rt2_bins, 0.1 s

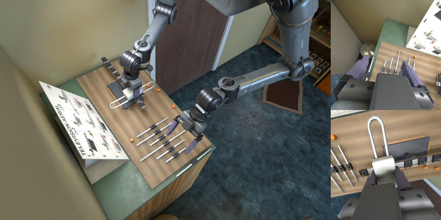R 386 -63 140, 1 -7 -100, 7 -100 7, 50. L 372 297 207, 63 11 -76, 17 -98 0, 94. Base. Camera 624 539 967, -32 -43 -84, -84 54 4

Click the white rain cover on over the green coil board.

0 128 128 128 127 128 128 145 128 128 128 128 128 128 0 128 128 128
